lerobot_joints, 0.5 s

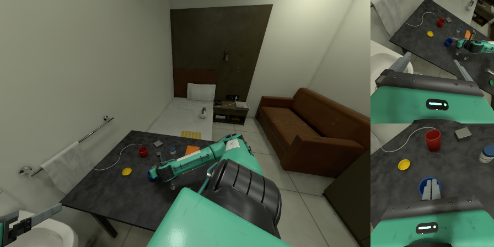R joints 10 66 -45 116 -3 -59 -91, 536 -434 103, 74 -26 -62, -34 -94 -2, 2. L joints 54 29 -48 124 -120 77 24, 531 -7 392, 36 -66 -66, -81 -58 13, 110. Torso joints 723. Base. Camera 100 -79 775, 42 -73 -53, -87 -50 0
{"right_j1.pos": 9.8, "right_j2.pos": 66.1, "right_j3.pos": -45.2, "right_j4.pos": 116.1, "right_j5.pos": -3.3, "right_j6.pos": -58.5, "right_j7.pos": -91.2, "right_grip.pos": 2, "left_j1.pos": 54.3, "left_j2.pos": 28.5, "left_j3.pos": -47.6, "left_j4.pos": 123.6, "left_j5.pos": -119.8, "left_j6.pos": 77.3, "left_j7.pos": 24.2, "left_grip.pos": 100, "t1.pos": 722.7, "forward.pos": 0.0, "left.pos": 0.0, "turn_left.pos": 0.0}

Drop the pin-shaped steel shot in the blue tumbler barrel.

{"right_j1.pos": 11.1, "right_j2.pos": 62.7, "right_j3.pos": -46.1, "right_j4.pos": 113.5, "right_j5.pos": -4.1, "right_j6.pos": -59.0, "right_j7.pos": -92.4, "right_grip.pos": 0, "left_j1.pos": 54.3, "left_j2.pos": 28.5, "left_j3.pos": -47.6, "left_j4.pos": 123.7, "left_j5.pos": -119.8, "left_j6.pos": 77.3, "left_j7.pos": 24.2, "left_grip.pos": 100, "t1.pos": 722.8, "forward.pos": 0.1, "left.pos": 0.0, "turn_left.pos": 0.0}
